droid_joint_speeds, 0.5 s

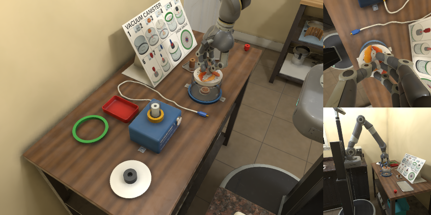R joints 1 19 -9 129 10 30 -12, 499 -48 150, 13 6 -99, 93 -35 10, 8, tips 0 -14 175, 30 4 175, 0 18 179, -30 1 175. Torso joints 856. Base. Camera 246 751 776, 35 -59 -73, -86 -51 0

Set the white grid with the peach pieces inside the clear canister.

[0.02, 0.05, 0.02, 0.00, 0.05, -0.06, -0.02, 1.00, 0.000, 0.000, 0.000, 0.000, -0.003, 0.000, 0.000, -0.002, 0.000, 0.000, 0.000, 0.000, 0.000, 0.000, 0.000, 0.000]
